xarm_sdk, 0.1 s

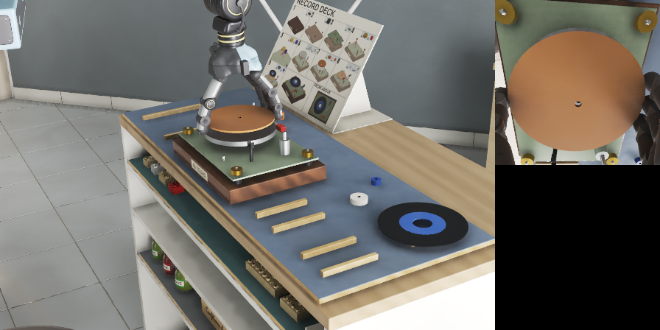R 624 -2 126, 5 1 -100, 97 25 5, 152, tips 0 -93 174, 30 87 178, 0 92 176, -30 88 178. Base. Camera 290 -1661 795, 19 89 -42, 97 -22 -4
arm.set_servo_cartesian([624.0, -2.3, 125.6, 177.2, -0.1, 104.3])
arm.set_gripper_position(850)
arm.move_thumb(0.0, -93.1, 174.4)
arm.move_index(30.3, 86.8, 178.3)
arm.move_middle(0.0, 91.6, 176.2)
arm.move_ring(-30.3, 87.8, 178.3)
base.move(0.0, 0.0, 0.0)

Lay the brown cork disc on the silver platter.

arm.set_servo_cartesian([624.2, -2.2, 123.7, 177.2, -0.1, 104.3])
arm.set_gripper_position(819)
arm.move_thumb(0.0, -88.5, 176.2)
arm.move_index(30.3, 85.4, 178.8)
arm.move_middle(0.0, 85.1, 178.3)
arm.move_ring(-30.3, 86.6, 178.8)
